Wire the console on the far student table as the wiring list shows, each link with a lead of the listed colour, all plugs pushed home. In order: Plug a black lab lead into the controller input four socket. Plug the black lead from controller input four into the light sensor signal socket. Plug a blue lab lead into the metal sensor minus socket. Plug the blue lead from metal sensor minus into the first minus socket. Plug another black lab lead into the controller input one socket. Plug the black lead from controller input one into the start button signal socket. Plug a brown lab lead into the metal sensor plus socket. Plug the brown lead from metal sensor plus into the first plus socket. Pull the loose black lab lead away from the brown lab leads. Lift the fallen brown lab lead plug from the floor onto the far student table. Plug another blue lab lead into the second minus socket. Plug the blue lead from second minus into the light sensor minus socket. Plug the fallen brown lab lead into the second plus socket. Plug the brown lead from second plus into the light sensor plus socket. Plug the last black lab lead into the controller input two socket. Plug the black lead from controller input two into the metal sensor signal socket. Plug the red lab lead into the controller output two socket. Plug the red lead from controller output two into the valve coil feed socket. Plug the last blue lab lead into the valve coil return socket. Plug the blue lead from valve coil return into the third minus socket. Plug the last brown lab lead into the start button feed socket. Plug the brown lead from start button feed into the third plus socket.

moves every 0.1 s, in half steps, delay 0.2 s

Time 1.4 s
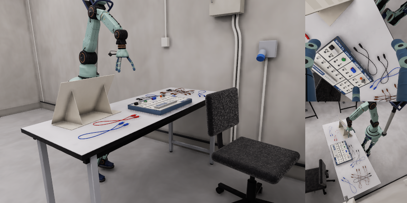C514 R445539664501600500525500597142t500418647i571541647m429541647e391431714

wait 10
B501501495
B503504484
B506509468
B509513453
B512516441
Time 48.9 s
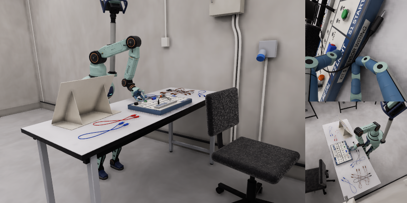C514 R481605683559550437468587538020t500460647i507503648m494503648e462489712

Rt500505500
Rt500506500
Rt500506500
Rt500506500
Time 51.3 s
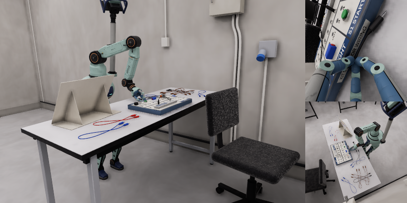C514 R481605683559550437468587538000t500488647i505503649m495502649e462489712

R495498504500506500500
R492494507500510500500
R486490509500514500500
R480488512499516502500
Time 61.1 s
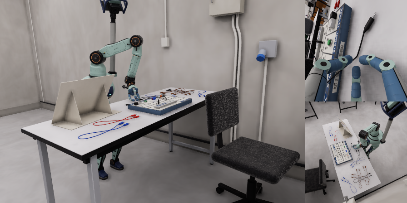C514 R463602689525551417488586549016t500483646i513508646m487508646e467487732

R492490523t500501500
R495478518
R496466512
R498454504
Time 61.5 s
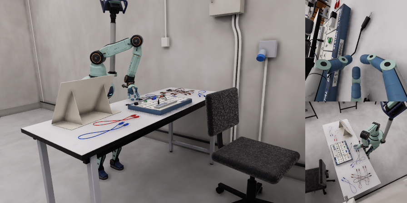C514 R461601694525551417488586549019t500483647i515509647m485509647e467486737

R501452498
R502468496
hold
hold
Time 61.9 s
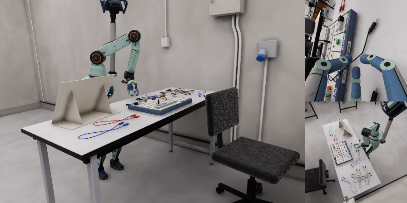C514 R461592695525551418488586549019t500483647i515509647m485509647e463476739

hold
hold
R503460499488516498500
R505420498478534495500
R506408497481546492500
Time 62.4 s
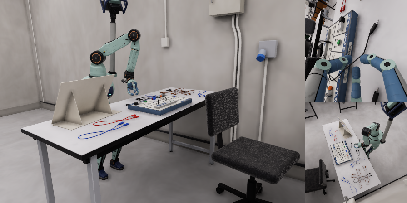C514 R461591695525551417488586549019t500483647i515509647m485509647e462474739

R506418489488552489500
R507438474494556486500
R509456462498558483500
R511474454502558483500
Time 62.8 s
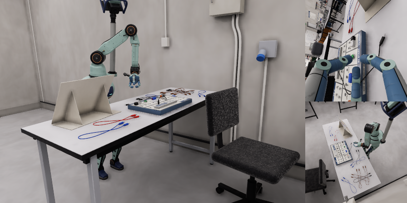C514 R461573693500539408506592539019t500483647i515509647m485509647e455462743

R510490451504556484500
R507504447507556486500
R505514448509556487500
R503528456512554490500
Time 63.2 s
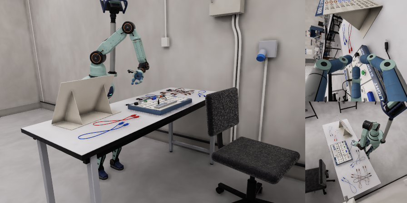C514 R462567684466543416533589532019t500483647i515509647m485509647e452459734

R499542463518552491500
R496552473523552492500
R493556483524552492500
R490560488527550492500
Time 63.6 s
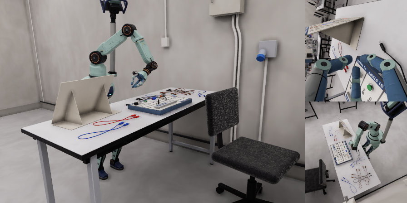C514 R462573675440554441552583523019t500483647i515509647m485509647e454466721

R491560491527546492500
R489560494516528495500
R490554497506510497500
R493534501
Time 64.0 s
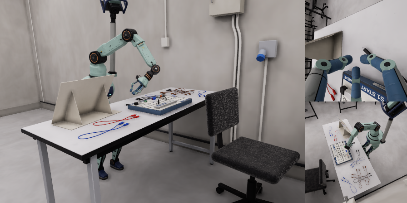C514 R460586673428566479564575516019t500483647i515509647m485509647e455477708

hold
hold
hold
R488524493499490502500
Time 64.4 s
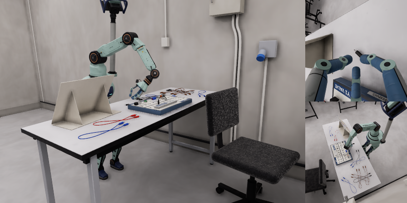C514 R458594673428567484565574515019t500483647i515509647m485509647e456482705

R476548490499480502500
R477550492500484500500
R488534496
R495526497
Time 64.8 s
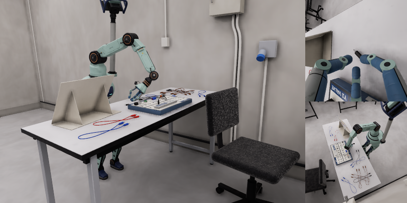C514 R456599672428566478563575520019t500483647i515509647m485509647e457485705

R498520499
R500510500
hold
R500500500
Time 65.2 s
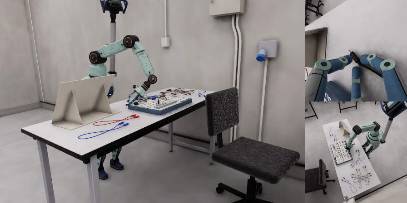C514 R454605671429567477563574521019t500483647i515509647m485509647e458489704

hold
R500502500
R500504500
R500508500
hold
